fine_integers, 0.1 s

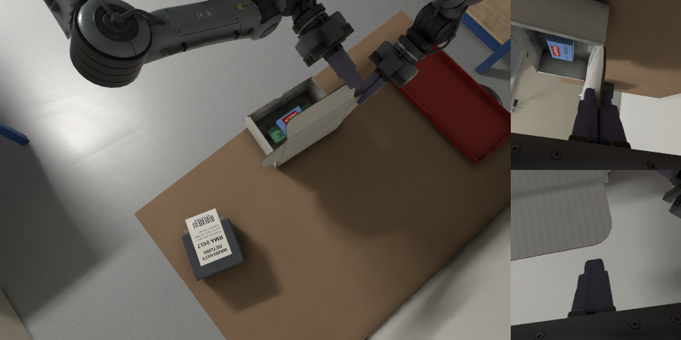R 594 39 303, 97 -3 -24, 4 100 0, 0. L 606 101 164, -2 -78 -63, 100 -3 1, 6. Base. Camera 720 -323 939, -18 16 -97, 65 76 0
59362,3870,30331,338,18157,-237,0,60587,10053,16419,17203,16594,-8199,634,0,0,0

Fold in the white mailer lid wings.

58723,3981,29142,764,18042,-624,0,60584,10030,16504,17126,16551,-8293,0,-19,4,1
